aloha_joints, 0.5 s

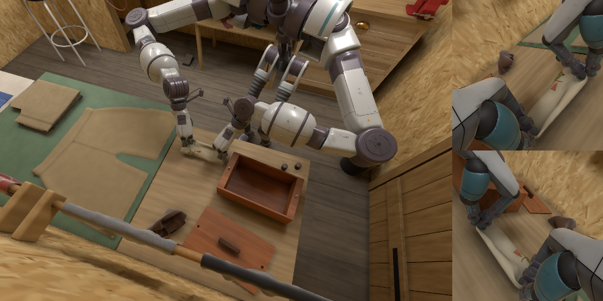R joints 96 51 -80 121 -125 57 -148, 647 -73 841, 0 0 -100, 74 67 0, 0, tips 21 46 155, 29 62 155, 6 60 154. L joints 100 49 -89 132 35 -84 85, 599 88 838, -1 0 -100, -100 2 1, 0, tips 20 -50 153, 32 -62 155, 6 -59 152. Torso joints 397. Camera 974 356 1690, -40 -27 -88, -59 81 2
[1.752, 0.849, -1.547, 2.307, 0.611, -1.472, 1.476, 0.00, 0.020, -0.050, 0.153, 0.032, -0.062, 0.155, 0.006, -0.059, 0.152, 1.681, 0.898, -1.391, 2.114, -2.188, 1.003, -2.592, 0.00, 0.021, 0.046, 0.155, 0.029, 0.062, 0.155, 0.006, 0.060, 0.154, 0.397]

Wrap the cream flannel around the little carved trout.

[1.739, 0.845, -1.553, 2.310, 0.595, -1.474, 1.485, 0.00, 0.025, -0.080, 0.140, 0.028, -0.041, 0.145, 0.007, -0.053, 0.149, 1.668, 0.904, -1.396, 2.119, -2.203, 0.995, -2.588, 0.00, 0.025, 0.081, 0.140, 0.029, 0.041, 0.145, 0.007, 0.051, 0.150, 0.397]
